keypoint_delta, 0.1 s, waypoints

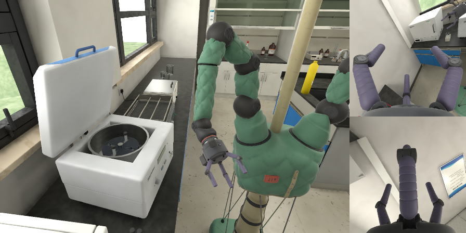R 187 487 452, 31 33 -89, 93 10 36, 102. L 753 306 432, -88 9 -47, -48 -2 88, 102. Camera 1767, 0 48 88, 100 -1 0

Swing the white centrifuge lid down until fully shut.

R418415561512531509497551536 L500500500
